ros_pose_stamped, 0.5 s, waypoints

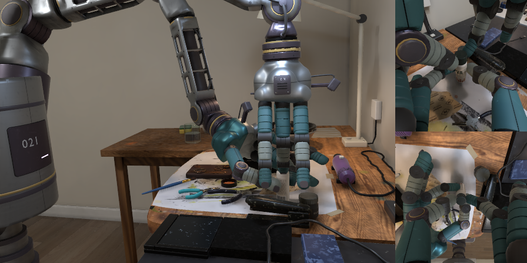R 883 3 113, 0 0 -100, 4 -100 0, 20, tips 0 -26 231, 37 136 228, 0 23 234, -37 130 230. L 875 8 62, 67 -61 -41, -68 -74 0, 22, tips 0 26 230, 37 -124 232, 0 -25 234, -37 -124 232. Camera 905 -774 340, -28 94 -19, 96 27 -7
right_pose: {position: {x: 0.8829, y: 0.0032, z: 0.1130}, orientation: {x: 1.000, y: 0.018, z: 0.000, w: 0.002}}
right_gripper: {position: 0.0200}
right_thumb: {thumb_x: 0.0000, thumb_y: -0.0255, thumb_z: 0.2311}
right_index: {index_x: 0.0368, index_y: 0.1358, index_z: 0.2282}
right_middle: {middle_x: 0.0000, middle_y: 0.0228, middle_z: 0.2338}
right_ring: {ring_x: -0.0368, ring_y: 0.1297, ring_z: 0.2299}
left_pose: {position: {x: 0.8747, y: 0.0082, z: 0.0619}, orientation: {x: 0.782, y: -0.306, z: 0.506, w: 0.195}}
left_gripper: {position: 0.0224}
left_thumb: {thumb_x: 0.0000, thumb_y: 0.0261, thumb_z: 0.2300}
left_index: {index_x: 0.0368, index_y: -0.1242, index_z: 0.2320}
left_middle: {middle_x: 0.0000, middle_y: -0.0247, middle_z: 0.2342}
left_ring: {ring_x: -0.0368, ring_y: -0.1241, ring_z: 0.2323}

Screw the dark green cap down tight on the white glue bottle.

right_pose: {position: {x: 0.8826, y: 0.0039, z: 0.1128}, orientation: {x: 0.985, y: -0.173, z: 0.002, w: 0.002}}
right_gripper: {position: 0.0050}
right_thumb: {thumb_x: 0.0000, thumb_y: -0.0064, thumb_z: 0.2233}
right_index: {index_x: 0.0369, index_y: 0.1415, index_z: 0.2243}
right_middle: {middle_x: 0.0000, middle_y: -0.0074, middle_z: 0.2209}
right_ring: {ring_x: -0.0369, ring_y: 0.1237, ring_z: 0.2319}
left_pose: {position: {x: 0.8755, y: 0.0076, z: 0.0620}, orientation: {x: 0.783, y: -0.303, z: 0.507, w: 0.194}}
left_gripper: {position: 0.0077}
left_thumb: {thumb_x: 0.0000, thumb_y: 0.0099, thumb_z: 0.2249}
left_index: {index_x: 0.0369, index_y: -0.1245, index_z: 0.2320}
left_middle: {middle_x: 0.0000, middle_y: 0.0068, middle_z: 0.2200}
left_ring: {ring_x: -0.0369, ring_y: -0.1237, ring_z: 0.2325}
